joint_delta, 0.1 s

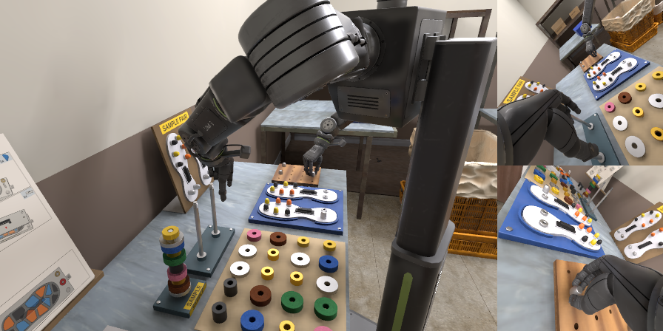R joints 31 64 -79 95 102 -28 -71, 354 -251 31, 0 0 -100, 26 97 0, 12, tips 13 27 104, 20 51 105, 5 52 105, -8 33 53, -17 33 48. L joints 72 113 -105 133 108 -36 -59, 264 341 238, 0 0 -100, -54 84 0, 38, tips 13 -5 104, 12 -73 105, 5 -36 63, -9 -33 55, -18 -33 50. Torso joints 876. Base. Camera -195 779 572, 61 -69 -40, -76 -65 -3

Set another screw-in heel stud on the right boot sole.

R531521495572463435503488t501512496i499493498m500495498r500500498l500500499 L500500500500500500500499t500501500i500499500m500500500r500500500l500500500 B500500500
